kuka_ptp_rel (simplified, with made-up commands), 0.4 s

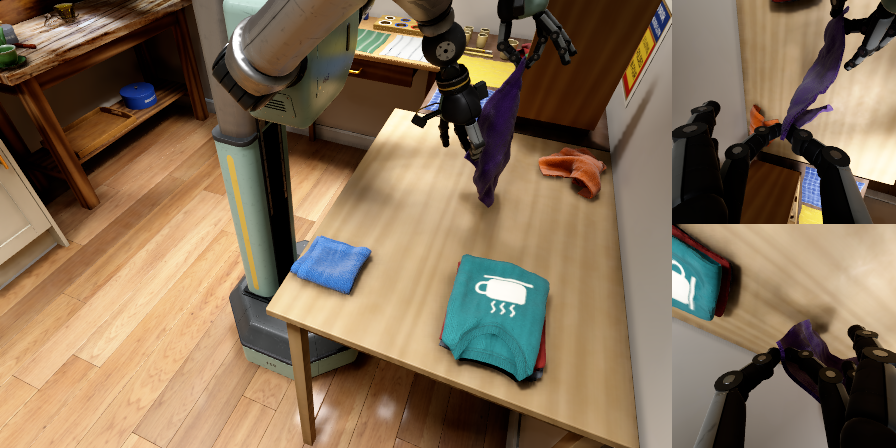R joints 136 21 -115 131 -60 3 70, 467 -51 1017, 41 9 -91, -57 80 -18, 0, tips 0 -11 146, 23 78 145, 0 7 148, -23 77 145. L joints 146 30 -114 113 -67 28 170, 517 107 1156, 33 -10 -94, -94 6 -34, 0, tips 0 8 145, 23 -78 145, 0 -7 148, -23 -86 142. Torso joints 676. Base. Camera 485 -833 1508, -27 66 -70, 92 39 1

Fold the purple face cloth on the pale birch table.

R: PTP_REL {A1 3.83, A2 8.07, A3 -1.54, A4 1.25, A5 2.08, A6 6.50, A7 -20.11}
R: GRIP(0.0)
L: PTP_REL {A1 -1.67, A2 7.36, A3 1.13, A4 5.61, A5 3.46, A6 -0.48, A7 0.72}
SET_torso({t1 -1.0})
